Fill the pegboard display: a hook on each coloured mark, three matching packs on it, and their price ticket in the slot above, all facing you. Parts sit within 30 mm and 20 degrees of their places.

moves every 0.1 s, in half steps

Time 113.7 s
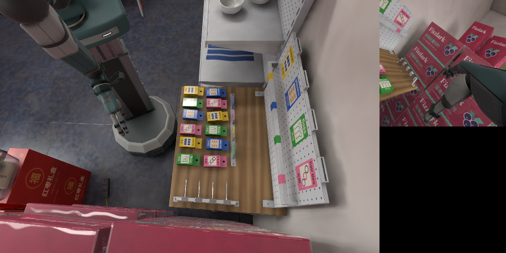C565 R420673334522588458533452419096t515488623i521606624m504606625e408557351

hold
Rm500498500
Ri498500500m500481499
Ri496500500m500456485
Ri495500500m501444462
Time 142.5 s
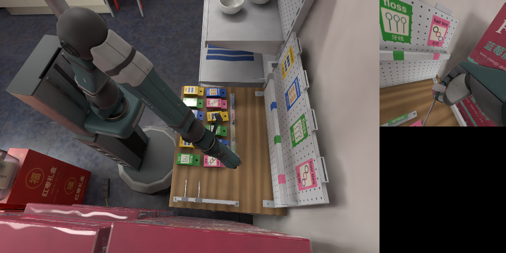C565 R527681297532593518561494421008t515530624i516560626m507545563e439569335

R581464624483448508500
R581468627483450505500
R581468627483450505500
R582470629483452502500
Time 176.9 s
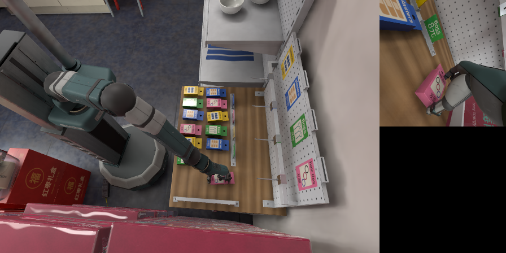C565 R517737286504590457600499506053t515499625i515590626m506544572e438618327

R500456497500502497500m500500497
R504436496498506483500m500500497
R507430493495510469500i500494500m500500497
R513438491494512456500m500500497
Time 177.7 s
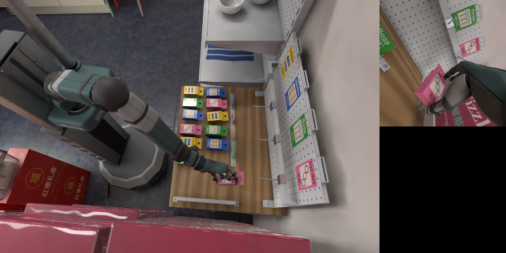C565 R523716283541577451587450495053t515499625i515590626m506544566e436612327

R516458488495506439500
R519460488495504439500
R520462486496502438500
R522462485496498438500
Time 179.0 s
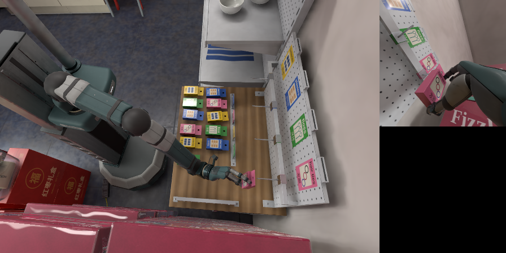C565 R538699277587510451511401500053t515499625i515590626m506544565e442649323

R507500499500500497500
R516498496500498497500
R520500498
R520502498
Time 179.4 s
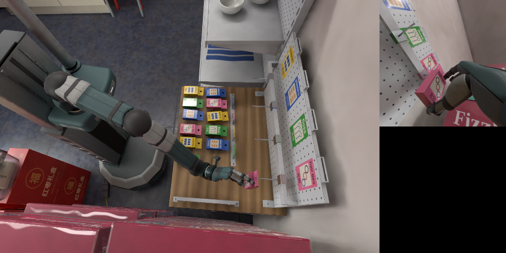C565 R541698277587509452510400500053t515499625i515590626m506544565e442652323

R518508499
R520508498500498500500
R526508498
R533504497
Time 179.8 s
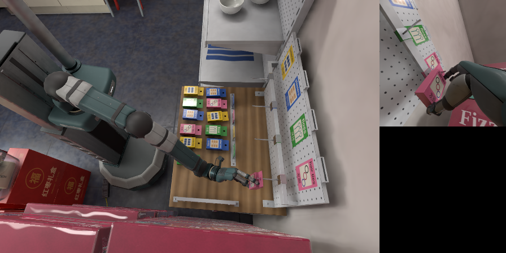C565 R545700277588509453510400500053t515499625i515590626m506544565e442657324

R526504498
R516502499
hold
hold
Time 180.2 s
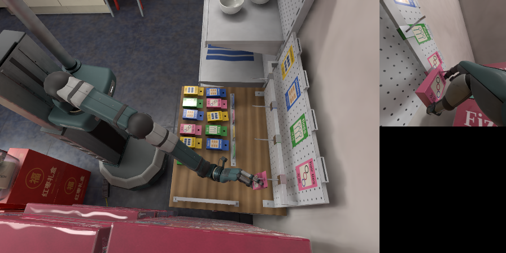C565 R549700276588509453510401501053t515500625i515590626m506544565e441662325

hold
Rt500504500i500495500
Rt500501500i500498500
Rt500499500i500501500
Rt500497500i500503500
Rt500496500i500505500
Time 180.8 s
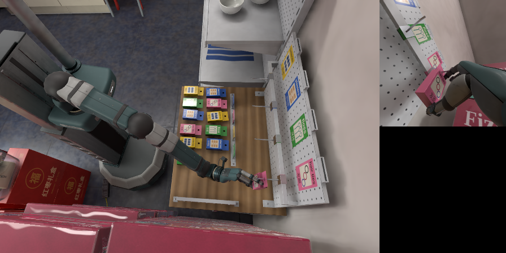C565 R549700276588509453510401501055t515498625i515592625m506544565e441662325

Rt500491499i500511499m500499504
Rt500494499m500500506
Rm500500506
Rm500500505
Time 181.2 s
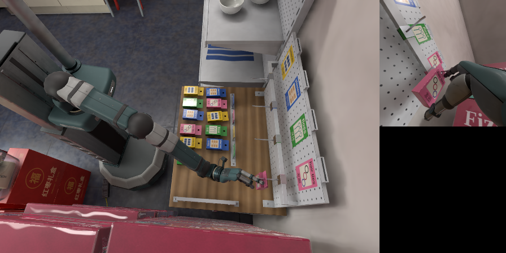C565 R549701276588509453510401501068t515491624i515603624m506544570e441662325

hold
Rm500500502
hold
Rm500500501
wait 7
R497500500
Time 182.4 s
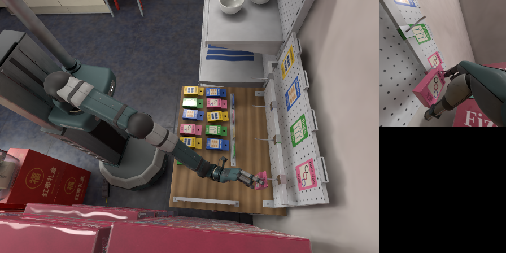C565 R549701276588509453510401501067t515491624i515603624m506543574e441662325

R486500502
R470500503
R452498504500502500500
R436502508501504501500
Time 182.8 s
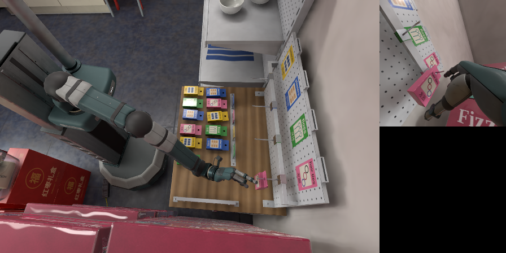C565 R541700277587509452510401500067t515491624i515603624m506543574e442656324

R431506532508500514500
R430514563513496529500
R427516585517494539500
R421520594520492544500
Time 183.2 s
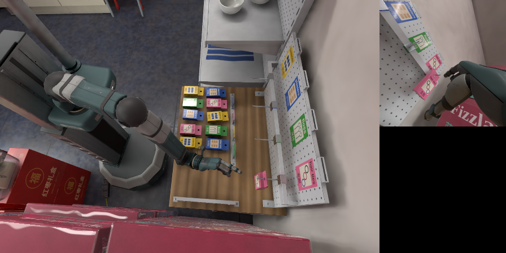C565 R528704288585527455527404493067t515491624i515603624m506543574e442635325

R419520595520492547500
R419522595520490547500
R421522597518490549500
R421524597518488549500
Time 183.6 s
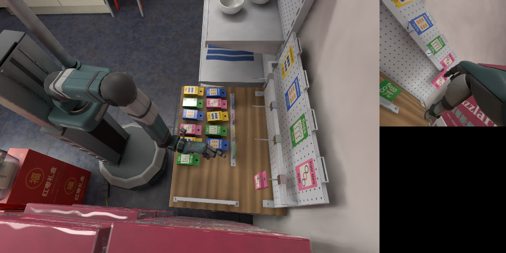C565 R509710310571562467560422483068t515491624i515603624m506543574e439614333

R420524599517486550500
R420524599517486550500
R422524598515484551500
R423526599515484551500
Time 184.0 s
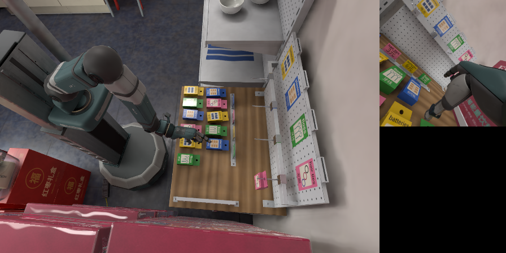C565 R492716330548586481584449483068t515491624i515603624m506543574e434599342

R428528598514482553500
R433532593511482553500
R455540578510482551500
R478548559507486548500
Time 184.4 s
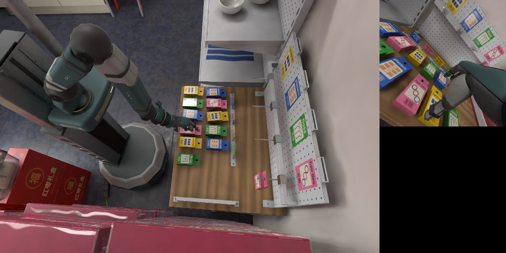C565 R479723347517598492598482492068t515491624i515603624m506543574e429589351

R496544539506490538500
R502532526503494527500
R502516514
R503504506501498504500
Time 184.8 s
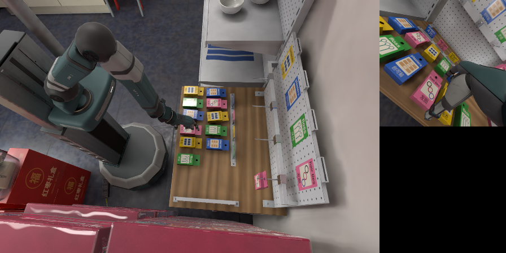C565 R479729351501600494600498495068t515491624i515603624m506543574e430591354

hold
hold
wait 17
R500502500t500501501i500499501
R499516499503502500500t500508501i500492501
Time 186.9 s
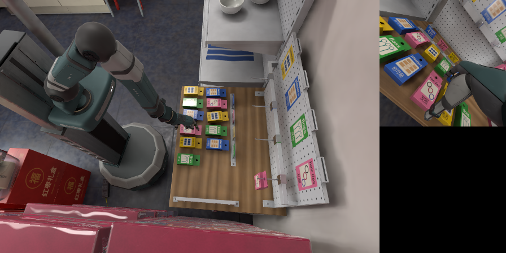C565 R479729351501600494600499495068t515491624i515603625m506543574e430591354

R500528497503504500500t500507501i500492501
R500536494503504500500t500505500i500497500
R502534496
R499524499i500505498
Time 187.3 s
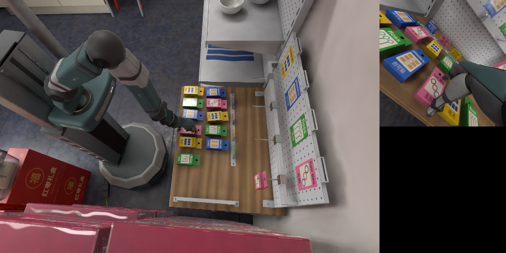C565 R479736350501600496600499493056t515498626i515593627m506543574e434596353

R500514500
R500506500t500500499i500509498
R500504500t500504500
Rt500505500
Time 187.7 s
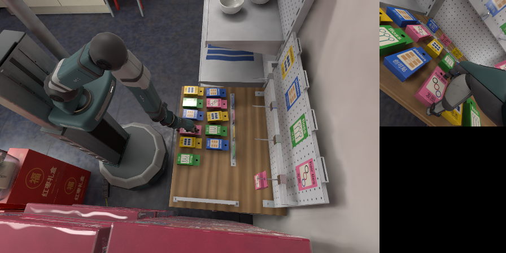C565 R479738351501600496600499493058t515499625i515600626m506543574e436598353

R500498500
R499474499t500504500
R503450494500502497500t500504500
R522434468501512483500t500504500
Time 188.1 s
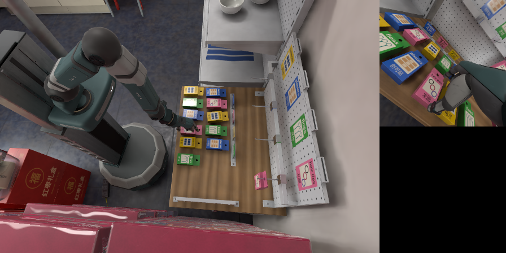C565 R479733350502600496600498493054t515503625i515601625m506543574e433594353

R546434438501522466500t500504500
R564442413503528453500t500504500
R572452402502530446500t500504500
R577458395499528443500t500504500
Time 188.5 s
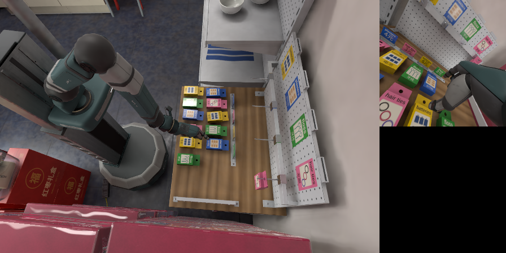C565 R494719332534594494590466473049t515508624i515601625m506543574e430593346

R578460394498526442500t500504500
R577460395498522442500
R577460395496520440500t500503500
R578460394495518439500t500503500
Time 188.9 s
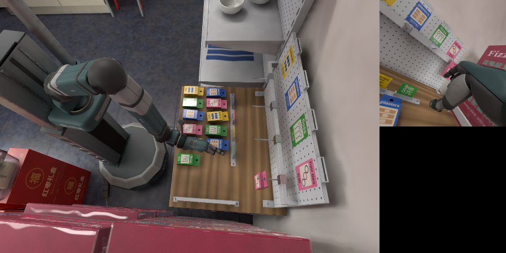C565 R511710311567573485564434461045t515512625i515601625m506543574e435604336

R580462392493514440500
R580462395493512440500t500502500
R580464398492510442500t500502500
R573474415492504442500t500498500i501500500
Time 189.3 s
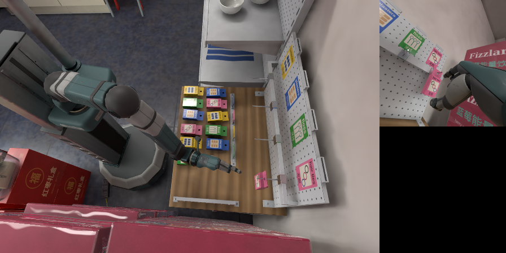C565 R529701290588540476529413461043t515514625i515601625m506543574e440622327

R564486434490502446500t500502499i500495501m500500499
R548496460491498456500t500502500i500497500m500501500
R530500477494498470500i500499499
R514500489496498484500t500502500m500500501
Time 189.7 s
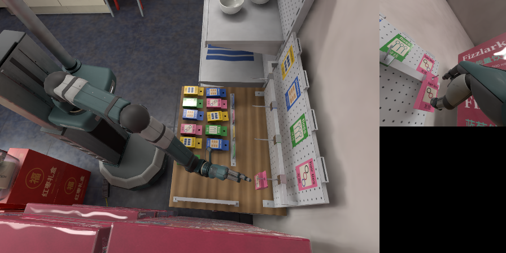C565 R538699283596514476505406466038t515516624i515593627m506544574e442644324

Ri500504498
R500500500499500499500t500502500i500504498
Ri500504498
Rt500502500i500509498
